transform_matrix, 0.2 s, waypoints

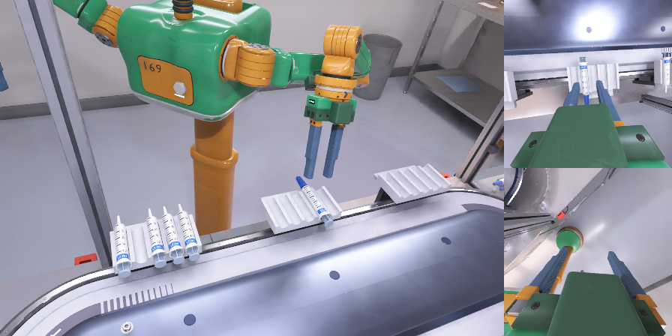R 347 -252 404, 0 0 -100, 0 -100 0, 80. L 190 376 324, 36 12 -93, 69 -70 18, 32. Camera 709 439 744, -72 -27 -65, -41 91 8
right matrix: 1.000 0.000 -0.002 0.347 0.000 -1.000 -0.001 -0.252 -0.002 0.001 -1.000 0.404; gripper: 0.080
left matrix: 0.627 0.694 0.355 0.190 0.707 -0.698 0.116 0.376 0.328 0.178 -0.928 0.324; gripper: 0.032

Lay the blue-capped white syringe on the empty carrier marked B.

right matrix: 1.000 0.000 0.000 0.347 0.000 -1.000 0.000 -0.252 0.000 0.000 -1.000 0.404
left matrix: 0.629 0.693 0.353 0.181 0.707 -0.699 0.111 0.367 0.323 0.180 -0.929 0.340
